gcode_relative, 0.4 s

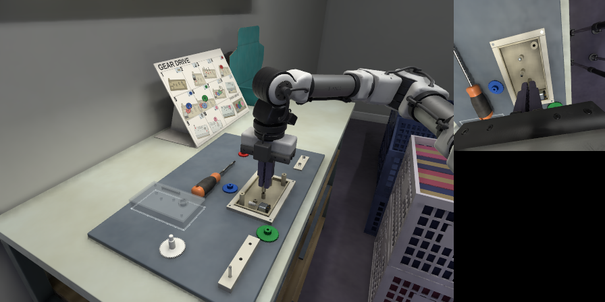R 620 -49 61, 1 0 -100, -100 -5 -1, 3. Camera 422 442 418, 46 -75 -47, -85 -52 0

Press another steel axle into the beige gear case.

G91 G1 X0.1 Y0.1 Z-9.0 A0.0 B0.0 C0.0 S0.5
